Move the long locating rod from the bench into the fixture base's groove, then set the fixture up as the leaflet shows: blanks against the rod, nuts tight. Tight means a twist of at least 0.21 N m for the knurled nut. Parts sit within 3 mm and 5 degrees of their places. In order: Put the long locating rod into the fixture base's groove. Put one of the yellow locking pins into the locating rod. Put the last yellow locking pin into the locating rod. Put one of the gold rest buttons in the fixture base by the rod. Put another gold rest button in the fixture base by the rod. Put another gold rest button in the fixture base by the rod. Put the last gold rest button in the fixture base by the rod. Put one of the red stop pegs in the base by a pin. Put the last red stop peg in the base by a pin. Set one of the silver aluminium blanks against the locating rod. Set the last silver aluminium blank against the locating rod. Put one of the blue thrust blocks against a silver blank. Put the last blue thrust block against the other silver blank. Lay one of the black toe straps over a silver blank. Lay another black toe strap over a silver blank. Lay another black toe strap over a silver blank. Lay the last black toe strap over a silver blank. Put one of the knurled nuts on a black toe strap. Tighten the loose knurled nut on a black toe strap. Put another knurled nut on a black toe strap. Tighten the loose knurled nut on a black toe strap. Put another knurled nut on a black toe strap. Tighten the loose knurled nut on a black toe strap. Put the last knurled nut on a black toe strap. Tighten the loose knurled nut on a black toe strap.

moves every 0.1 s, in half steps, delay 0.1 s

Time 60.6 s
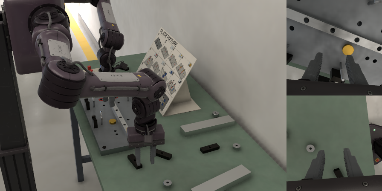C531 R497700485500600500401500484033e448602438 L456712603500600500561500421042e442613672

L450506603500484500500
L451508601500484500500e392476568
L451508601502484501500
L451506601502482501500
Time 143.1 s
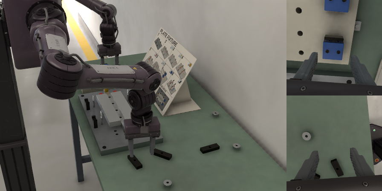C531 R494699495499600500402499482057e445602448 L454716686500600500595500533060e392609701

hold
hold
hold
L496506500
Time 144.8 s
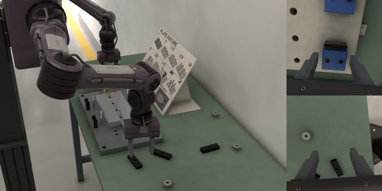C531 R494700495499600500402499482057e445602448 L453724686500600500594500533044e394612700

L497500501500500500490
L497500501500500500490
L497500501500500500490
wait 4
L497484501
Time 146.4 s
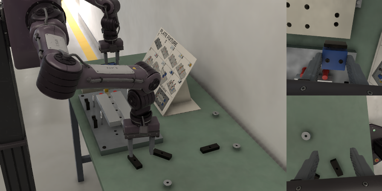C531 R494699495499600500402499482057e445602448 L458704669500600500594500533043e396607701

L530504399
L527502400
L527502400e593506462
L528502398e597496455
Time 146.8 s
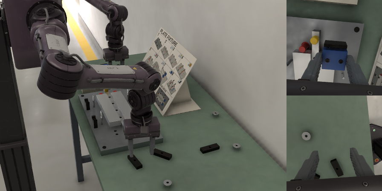C531 R494700495499600500402499482057e445602448 L466705644500600500594500533043e419611694

L531502402e597486446
L529502401e591496438
L529502401e586496430
L526502402e580492424
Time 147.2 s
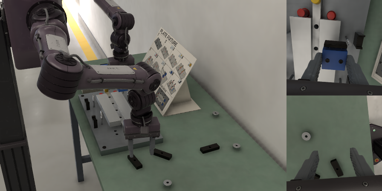C531 R494700495499600500402499482057e445602448 L473707622500600500594500533043e439610680

L527502404e570498423
L528502403
L528502403
L528502403
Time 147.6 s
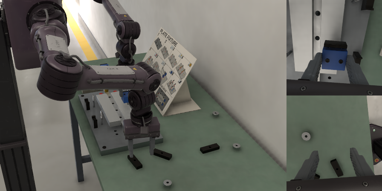C531 R494700495499600500402499482057e445603448 L480708600499600500594500533043e453611662

L528502403
L527502404
L525502412
L516510442
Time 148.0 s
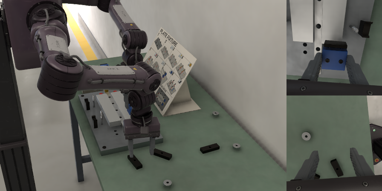C531 R494700495499600500402499482057e445603448 L487709579499600500594500533043e460615642

L506518474
L501512494
L497502501
hold
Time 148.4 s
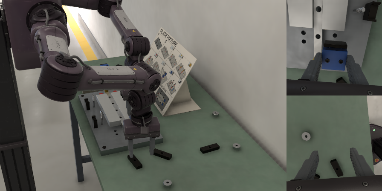C531 R494700495499600500402499482057e445603448 L488712575500600500594500533043e460616638

hold
L494514506
L493530512e498506499
L492534514e498510496
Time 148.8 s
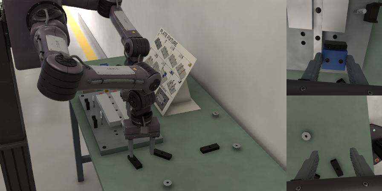C531 R494700495499600500402499482057e445603448 L487714576500600500594500533043e460617638

L495530509
L495522509
L495512509
L497506505
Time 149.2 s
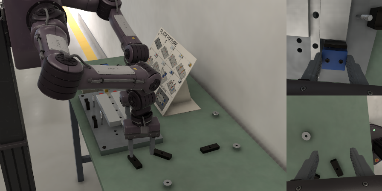C531 R494700495499600500402499482057e445602448 L487721578500600500594500533043e459620639

L497504501
L497504501
L497508501
L497516501
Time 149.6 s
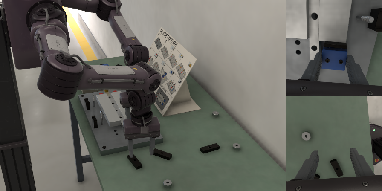C531 R494700495499600500402499482057e445602448 L487723578500600500594500533043e459621638

L496522502
L496514502
hold
hold
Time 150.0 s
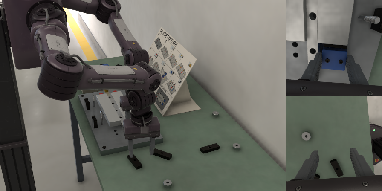C531 R494700495499600500402499482057e445602448 L487726578500600500594500533043e458623638

L496500502500500500510
hold
hold
hold
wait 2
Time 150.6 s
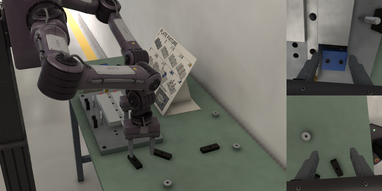C531 R494700495499600500402499482057e445602448 L487726578500600500594500533053e458623638

L497490501
L499474502
L495450513500500500507
L487426530
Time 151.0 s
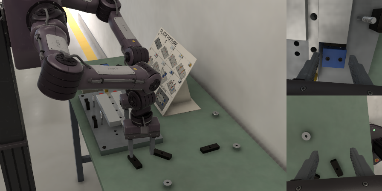C531 R494700495499600500402499482057e445602448 L487720579500600500594500533053e459620640

L479428555
L472450581e483462583
L466474599500500500500
L465492605
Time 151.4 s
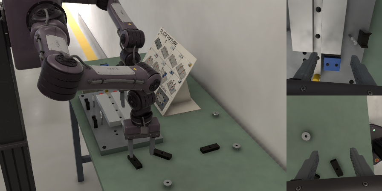C531 R494700495499600500402499482057e445603448 L481709595500600500594500533060e455612658

L464500602
L464504602
L465504605
L465502605e437480570
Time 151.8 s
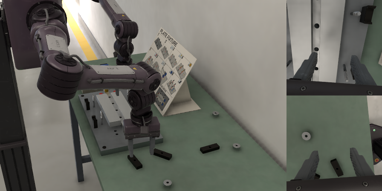C531 R494700495499600500402499482057e445603448 L474710618500600500594500533060e442610677

L463502604
L463504604
L465504605
L465502605
